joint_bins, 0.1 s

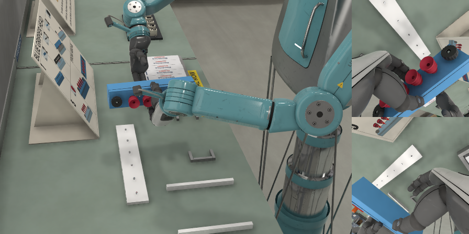R joints 60 33 -81 58 129 -61 85, 501 -94 174, -9 100 0, 0 0 -100, 68, tips 15 6 124, 21 89 126, 4 89 125. L joints 29 13 -25 75 71 -74 110, 491 16 174, 9 -100 0, 0 0 100, 44, tips 14 -18 124, 20 -77 125, 3 -77 125. Torso joints 478. Base. Camera 645 1084 805, -17 -82 -54, -98 18 3

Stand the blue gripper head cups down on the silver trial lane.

128 127 127 131 127 131 131 180 128 128 128 128 128 128 128 128 128 128 128 128 128 128 128 128 77 128 128 128 128 128 128 128 128 128 128 128 128 128
